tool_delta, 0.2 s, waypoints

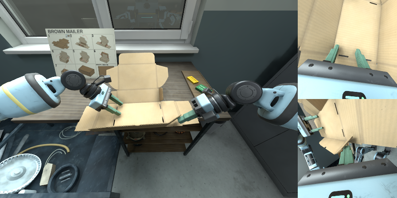R 130 339 222, -75 66 -4, 66 75 3, 0. L -145 370 309, 59 80 4, 5 1 -100, 52. Base. Head 0 45. Camera 1148, 0 71 71, 100 0 0

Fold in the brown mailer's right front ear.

R530480508500500500500 L489501514500498500499 B500500500
